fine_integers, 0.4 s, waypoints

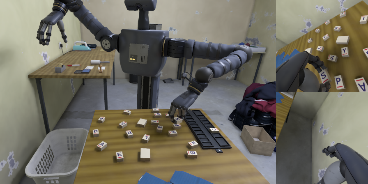R 478 -274 367, 0 0 -100, 100 0 0, 96, tips 15 -12 123, 21 106 124, 4 106 125, -13 107 122, -28 104 102. L 416 319 65, 1 0 -100, -78 63 -1, 31, tips 15 -21 125, 23 -68 125, 7 -67 126, -10 -41 58, -22 -41 52. Base. Camera 1116 400 465, -86 -34 -38, -38 93 3
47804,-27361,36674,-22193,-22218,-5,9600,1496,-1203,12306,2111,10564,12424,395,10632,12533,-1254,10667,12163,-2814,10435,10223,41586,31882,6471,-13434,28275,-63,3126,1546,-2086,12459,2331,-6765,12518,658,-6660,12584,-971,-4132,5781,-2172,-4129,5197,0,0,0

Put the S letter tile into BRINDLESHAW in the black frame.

47814,-27395,36674,-22205,-22220,-5,9600,1492,-1200,12307,2112,10562,12425,393,10631,12533,-1256,10666,12164,-2816,10434,10224,33328,35264,5912,-9129,30035,29,1642,1604,-2954,12273,2294,-6476,12452,630,-6169,12424,-978,-4146,5767,-2144,-4132,5188,-9,0,0
